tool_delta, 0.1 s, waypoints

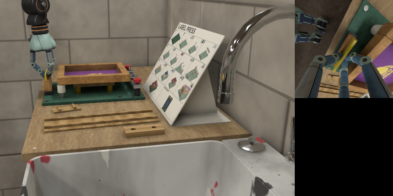R -375 306 1260, 8 100 1, 97 -8 21, 1, tips 0 -12 146, 6 5 144, -4 4 145. Base. Camera 391, 0 30 95, 100 -1 0

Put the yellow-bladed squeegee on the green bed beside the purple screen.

R500506505512500500508t500518490i481488485m520487483 B500500500
